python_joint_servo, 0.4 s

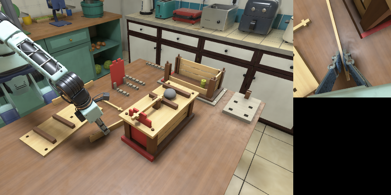R joints 11 76 26 46 -9 57 -78, 725 77 32, 7 30 -95, 98 -20 1, 7. Torso joints 393. Base. Camera 1218 -239 625, -51 62 -60, 77 63 0
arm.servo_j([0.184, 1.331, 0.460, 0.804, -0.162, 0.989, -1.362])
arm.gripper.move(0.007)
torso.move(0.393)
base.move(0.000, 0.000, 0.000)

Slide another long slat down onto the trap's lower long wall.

arm.servo_j([0.191, 1.270, 0.464, 0.833, -0.156, 1.020, -1.347])
arm.gripper.move(0.000)
